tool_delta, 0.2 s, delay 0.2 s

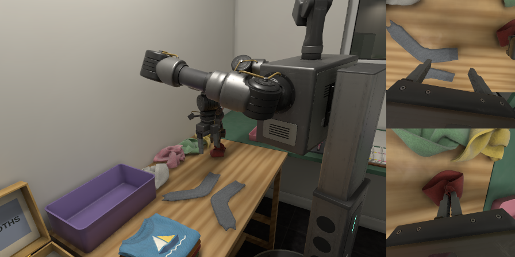R 114 602 1253, 12 91 39, 27 -40 87, 5. L 49 500 1023, 0 100 0, 69 0 72, 90. Base. Camera 662, -2 37 93, 100 4 0

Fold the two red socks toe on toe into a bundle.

R499490506498502498501 L500500500
